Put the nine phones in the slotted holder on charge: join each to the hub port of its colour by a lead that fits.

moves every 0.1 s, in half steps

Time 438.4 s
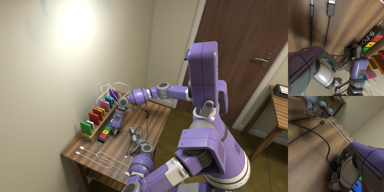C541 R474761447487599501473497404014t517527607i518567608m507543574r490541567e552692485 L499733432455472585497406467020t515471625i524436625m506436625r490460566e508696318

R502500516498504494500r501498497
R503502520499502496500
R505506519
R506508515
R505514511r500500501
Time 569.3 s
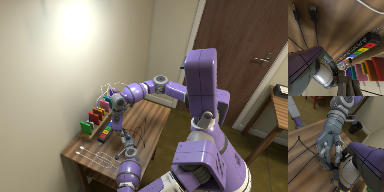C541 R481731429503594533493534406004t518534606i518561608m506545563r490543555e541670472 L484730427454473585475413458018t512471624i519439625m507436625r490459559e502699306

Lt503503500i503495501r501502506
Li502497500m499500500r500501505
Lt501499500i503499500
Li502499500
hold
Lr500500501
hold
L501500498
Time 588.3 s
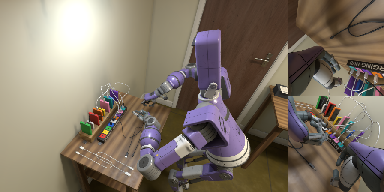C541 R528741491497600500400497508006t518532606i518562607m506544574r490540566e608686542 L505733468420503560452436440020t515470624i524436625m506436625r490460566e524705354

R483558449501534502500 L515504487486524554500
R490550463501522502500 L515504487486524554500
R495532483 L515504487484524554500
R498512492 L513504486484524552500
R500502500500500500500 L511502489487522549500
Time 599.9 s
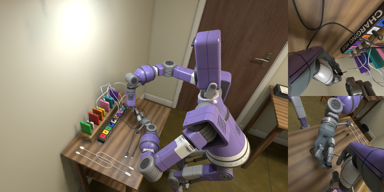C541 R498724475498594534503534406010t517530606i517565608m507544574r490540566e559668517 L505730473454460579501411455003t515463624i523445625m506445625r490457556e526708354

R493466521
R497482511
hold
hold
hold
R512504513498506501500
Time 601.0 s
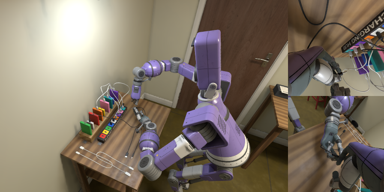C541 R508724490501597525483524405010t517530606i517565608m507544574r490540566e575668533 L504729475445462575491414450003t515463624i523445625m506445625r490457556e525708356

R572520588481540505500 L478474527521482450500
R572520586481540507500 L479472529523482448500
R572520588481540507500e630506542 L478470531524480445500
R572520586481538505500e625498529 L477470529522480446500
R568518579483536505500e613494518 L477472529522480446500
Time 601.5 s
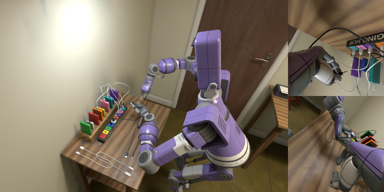C541 R526729511500600507450507414010t517530606i517565608m507544574r490540566e607671546 L497722481421480558466436431003t515463624i523445625m507445626r490457556e524709365

R562518574485534504500e598494510 L475470530524480445500
R547514557487526504500 L471470531524482445500
R535510544490520503500 L462470534524482445500
R519506522 L443478541522482446500
R506502507 L424486548521482448500
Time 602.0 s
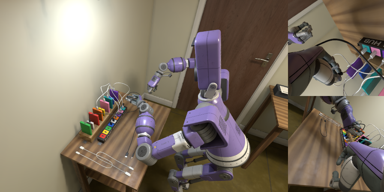C541 R538732524498600498432497426010t517530606i517565608m507544574r490540566e624670547 L488717489410511542456471415003t515463624i523445625m507445626r490457556e521709376

R500500500500500500500 L403492554521484455500
L399502555516486462500
L409512546511490472500
L422518539509494481500
L442524524
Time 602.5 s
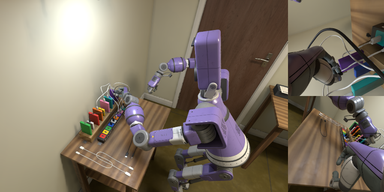C541 R538732524498600498432497426010t517530606i517565608m507544574r490540566e625669547 L466718500413533535461495408003t515463624i523445625m507445626r490457556e517702391

L457526518501498498500
L479518508
L493506504500500500500
hold
hold
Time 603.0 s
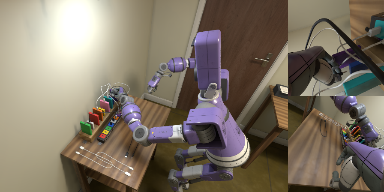C541 R538732524498600498432497426010t517530606i517565608m507544574r490540566e625669547 L459722504413535535462498408003t515463624i523445625m507445626r490457556e517700396

L499508498498500501500
L498512499496500501500
L500512500
L500508500
L500508500
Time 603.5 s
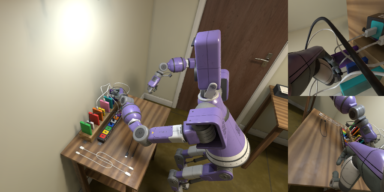C541 R538732524498600498432497426010t517530606i517565608m507544574r490540566e625669547 L459724503413535535462496408003t515463624i523445625m507445626r490457556e517700396

L500508500
hold
L500504500
hold
hold
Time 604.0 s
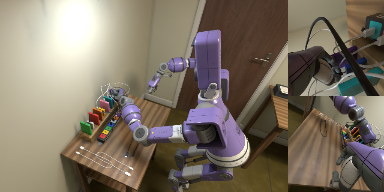C541 R538732524498600498432497426010t517530606i517565608m507544574r490540566e625669547 L459725503413535535462496408003t515463624i523445625m507445626r490457556e517700396

L499506498t503471486i497514494m498515492
L499510498502500499500t504467483i497516493m497517490
L499514498t504466483
L499520498499500498500i497516493
Li496516493m496517491
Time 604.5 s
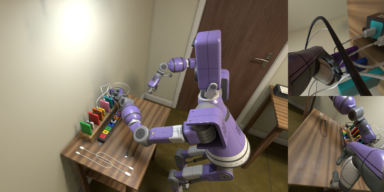C541 R538732524498600498432497426010t517530606i517565608m507544574r490540566e625669547 L459725503413534536462499408002t516462624i523445625m509446625r490457556e518701396

hold
L499514498498500501500
hold
hold
hold
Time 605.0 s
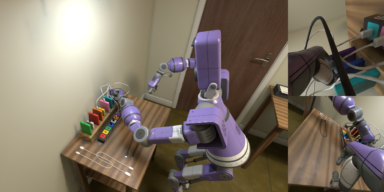C541 R538732524498600498432497426010t517530606i517565608m507544574r490540566e625670547 L459726503413535536462498408002t514462624i519444625m504446626r490457556e518701396

L501502502i501518492m501517490
L501500502t504475489i502513495m501512493r500501502
Lt502492496i501503498m501502497r500502506
Lt500503499i499495500m501494499r500501507
Lt500505500i500494500m501493500r500500507
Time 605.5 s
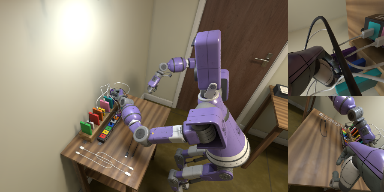C541 R538732524498600498432497426010t517530606i517565608m507544574r490540566e625669547 L459726503413535535462498408006t515464624i523442625m505443624r490459562e518701396

Lt500505501i501494501m501493501r500501505
Lt500504501i500497501m502494501
Li500499500
L502504501501500502500i500501500m502495501
L504500501508500506500m502494501
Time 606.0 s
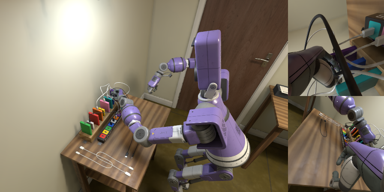C541 R538732524498600498432497426010t517530606i517565608m507544574r490540566e625669547 L458725503413534536462500408013t516467624i524439626m506440624r490460566e518701396

L506496500515500510500
L504496501513500509500m502495502
Lt500498500i500504500m500500501
Lt500495500i500506500m499505500
Li500506500m499507500
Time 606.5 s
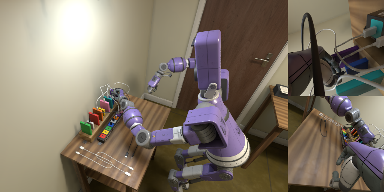C541 R538732524498600498432497426010t517530606i517565608m507544574r490540566e625670547 L459725503412528538462505408008t515465624i524443626m507439626r490460566e521706395

Lt500495500i500507500m499506500
Lt499500500i500502500m500506500
Li499501499m500506500
Lt500500499m500506499
Lt500494498i499505498m500502498
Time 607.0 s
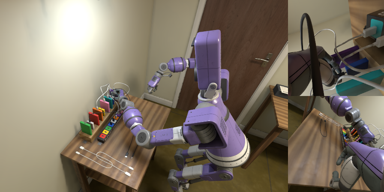C541 R538732524498600498432497426010t517530606i517565608m507544574r490540566e625669547 L459725503412528538462504408005t515466625i524445626m507447626r490460566e521707395

Lt501486496i499509498m499505497r500499498
Lt502482494i498511497m499506496r500500497
Lr500500497
Lr500500497
Lt501483494m499507496r500500497
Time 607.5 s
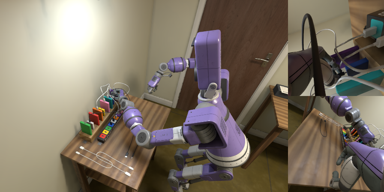C541 R538732524498600498432497426010t517530606i517565608m507544574r490540566e625669547 L459725503412528538462505408002t515464624i524446626m506447625r490460562e521707395

Li497510496r500500497
Lt502482494r500500497
Lt502479492i497512495m500509495r500499497
L499504498t503472488i496515493m500512493
L499508498t504471487i496516493r500499498
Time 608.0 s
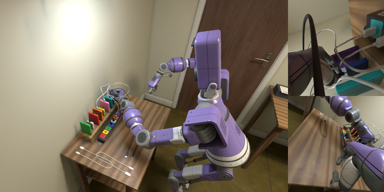C541 R538732524498600498432497426010t517530606i517565608m507544574r490540566e625669547 L459725503412527538462505408001t515464624i524447626m507447625r490459558e521707395

L499510498500500500500t504470487m498513493
L498514499t504467484i496518492m497514492r500499499
L497516497t505466484i494518492m499515492r500499499
L497516497
L497516497i498519491
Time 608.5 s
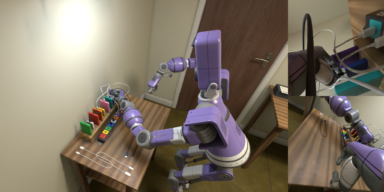C541 R538732524498600498432497426010t517530606i517565608m507544574r490540566e625669547 L459725503412527539461505408001t513463624i526447626m506447625r490457556e522707395

L497518497t506466483m499516491r500499500
hold
hold
L496520495499500498500t508457475i492522488m499521487
L496524493t509456473i492523488m499522486
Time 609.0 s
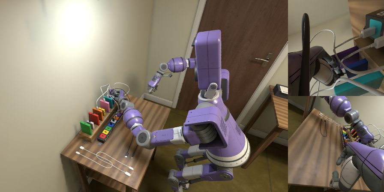C541 R538732524498600498432497426010t517530606i517565608m507544574r490540566e625670547 L459725503412526540461506408000t512463624i525448626m505447625r490457556e522707395

L495528491501498496500t509455473i492524488
L495530491m499522486
L495532491499498496500
L493536491499498496500
hold
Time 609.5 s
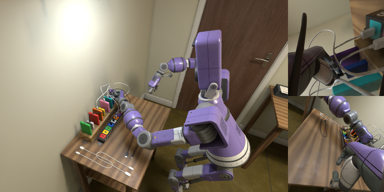C541 R538732524498600498432497426010t517530606i517565608m507544574r490540566e625669547 L459726503412525541461510409000t511462624i524448626m505446625r490457556e523709395

hold
L493534491495498495500
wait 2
L493536490
L492538488496498495500
L492540488
L490542488
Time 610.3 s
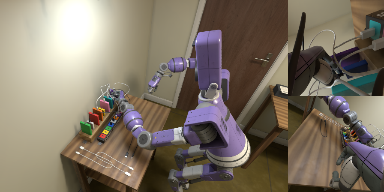C541 R538732524498600498432497426010t517530606i517565608m507544574r490540566e625669547 L459726503412524542460512409000t511462624i524447626m505446625r490457556e523709395

L490542488
hold
R496502501 Lt510456473i493526487
hold
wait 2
L496522493t509459476i494523488m499521487r500501501
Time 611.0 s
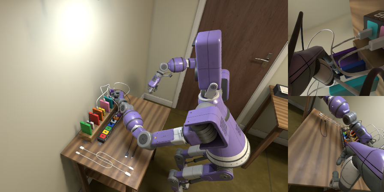C541 R538732524498600498432497426010t517530606i517565608m507544574r490540566e625670547 L459727503412525541460512409000t512462624i524447627m505446625r490457556e523709395

L496514495t506476490i497510496m500510494r500502504
L497508497t504497498i500496499m501497498r500501505
L499502498t503506500i500492499m501493500r500502507
Lt503507501i500492499m500493500r500502507
L502502499t502508501i500494498m500494500r500501505
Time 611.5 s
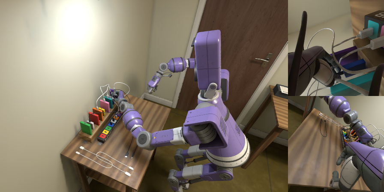C541 R538732524498600498432497426010t517530606i517565608m507544574r490540566e624670547 L459727502412527540461510408007t515463623i524440626m506442625r490460564e522708394

L513500494t501508501i500498499m500494500
L523496487t500508501i500501500m501494501
L527488478t499507501
L525476472500500500500t499506501m501498501
L527458461m500502500
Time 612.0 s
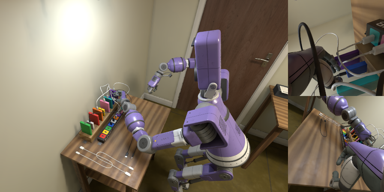C541 R538732524498600497432497426010t517530606i517565608m507544574r490540566e625670547 L464724499412528540462510408019t516471624i524438625m507435625r490460566e524711389

L536446452t499501500m500503500
L557444444t499500500
L577452443t499497500
L590468444t500496500
L599480445m499501500
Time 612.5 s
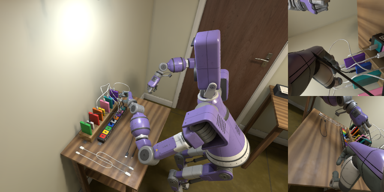C541 R537732524498600497432497426010t517530606i517565608m507544574r490540566e624670547 L476714485412529538463508407016t515469625i523439625m507438626r490460566e526715374

L614482447
L625480450
L513488494501500502500m499501499 B500500500
hold
L527488492
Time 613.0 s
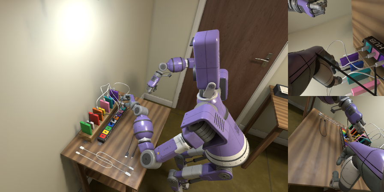C541 R537732525498600497432497426010t517530606i517565608m507544574r490540566e624669547 L479717480410531531469504405014t515468625i523439625m506438625r490460566e529717371

hold
hold
L529484498m499502500
L527486499
L525486499
L525486499
